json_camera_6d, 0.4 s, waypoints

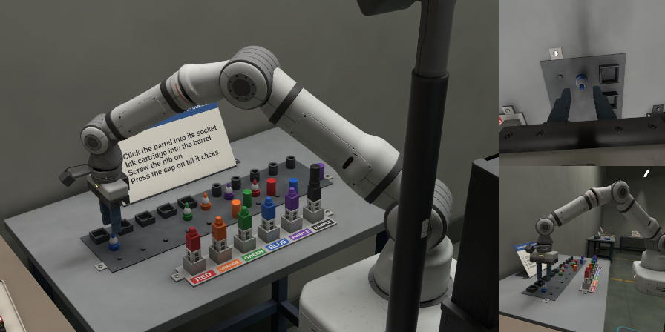R -306 128 1736, 1 87 50, -58 -40 71, 34. Base. Camera 1036, -1 -87 -49
{"arm": {"position": [-0.306, 0.128, 1.736], "rotation": [-0.812, 0.294, -0.504, -0.584, -0.399, 0.707], "gripper": 0.034}, "base": [0.000, 0.000, 0.000]}

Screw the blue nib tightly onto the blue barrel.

{"arm": {"position": [-0.307, 0.170, 1.760], "rotation": [-0.812, 0.294, -0.504, -0.583, -0.399, 0.708], "gripper": 0.034}, "base": [0.000, 0.000, 0.000]}
